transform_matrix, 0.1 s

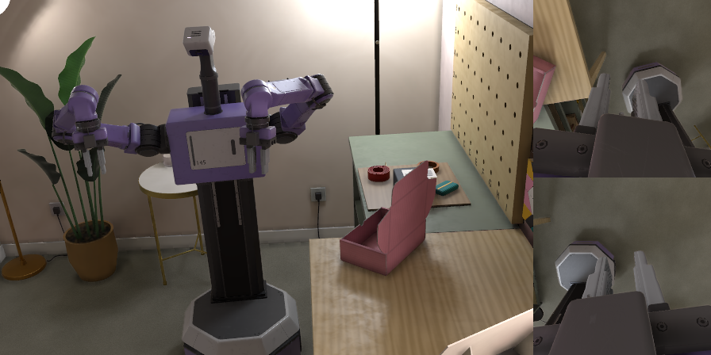R 478 -336 349, 18 3 -98, 18 -98 1, 28. L 559 146 341, 15 -6 -99, -42 -91 0, 28. Base. Camera 2182 159 1063, -91 0 -42, 4 100 -8
right matrix: 0.967 0.180 0.181 0.478 0.179 -0.984 0.026 -0.336 0.183 0.007 -0.983 0.349; gripper: 0.028
left matrix: 0.894 -0.423 0.148 0.559 -0.418 -0.906 -0.064 0.146 0.161 -0.005 -0.987 0.341; gripper: 0.028
base: 0.000 0.000 0.000

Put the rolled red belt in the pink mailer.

right matrix: 0.967 0.180 0.180 0.480 0.178 -0.984 0.025 -0.335 0.181 0.008 -0.983 0.349
left matrix: 0.894 -0.423 0.147 0.559 -0.418 -0.906 -0.065 0.147 0.161 -0.004 -0.987 0.341
base: 0.012 0.000 0.077
